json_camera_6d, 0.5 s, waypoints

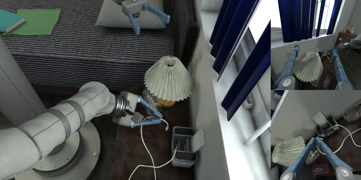R 75 97 693, 76 29 58, -28 96 -11, 0. L 67 -255 767, 52 71 -47, -86 41 -31, 124. Camera 814, 0 -62 -78
{"right": {"position": [0.075, 0.097, 0.693], "rotation": [0.589, 0.081, -0.804, -0.276, 0.955, -0.107], "gripper": 0.000}, "left": {"position": [0.067, -0.255, 0.767], "rotation": [0.025, -0.566, -0.824, -0.855, 0.415, -0.310], "gripper": 0.124}}

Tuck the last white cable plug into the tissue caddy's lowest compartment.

{"right": {"position": [0.104, 0.108, 0.671], "rotation": [0.431, 0.351, -0.831, -0.506, 0.857, 0.100], "gripper": 0.000}, "left": {"position": [0.067, -0.255, 0.767], "rotation": [0.025, -0.566, -0.824, -0.855, 0.415, -0.310], "gripper": 0.124}}
